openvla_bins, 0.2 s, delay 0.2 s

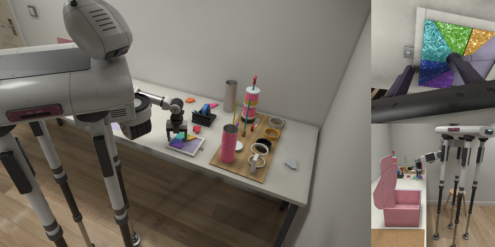R -47 88 1480, 0 79 61, 100 4 -5, 81. Base. Camera 1003, 0 -79 -61

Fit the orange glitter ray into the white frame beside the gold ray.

125 105 139 137 123 122 188 128 128 128
